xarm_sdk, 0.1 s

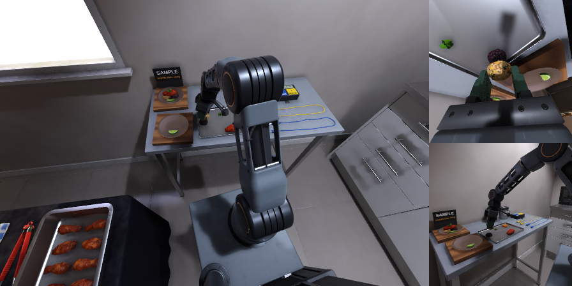R 556 39 78, 12 19 -97, -75 66 3, 41. Base. Camera 8 146 645, 54 -16 -83, -28 -96 0
arm.set_servo_cartesian([556.5, 39.4, 78.4, 178.0, 12.7, -131.9])
arm.set_gripper_position(370)
base.move(0.0, 0.0, 0.0)

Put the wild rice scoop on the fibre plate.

arm.set_servo_cartesian([561.6, 92.2, 93.3, 178.0, 12.7, -132.4])
arm.set_gripper_position(343)
